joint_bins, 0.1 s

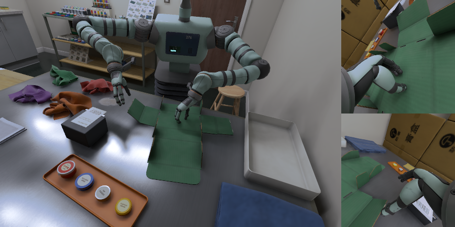R joints 73 87 -70 123 57 -44 97, 537 -223 129, 17 37 -91, 98 -2 17, 81, tips 13 -10 103, 18 89 104, 3 89 105. L joints 74 46 -73 106 68 -62 55, 502 25 14, 0 1 -100, -69 72 1, 27, tips 7 -16 104, 18 -54 104, 3 -57 104. Torso joints 191. Base. Camera 1133 -25 509, -80 -1 -59, -6 100 7

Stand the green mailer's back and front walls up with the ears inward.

135 125 123 121 145 138 98 227 128 133 128 128 124 128 128 124 128 128 128 128 128 128 128 128 36 128 128 128 128 128 128 128 128 128 128 128 128 128
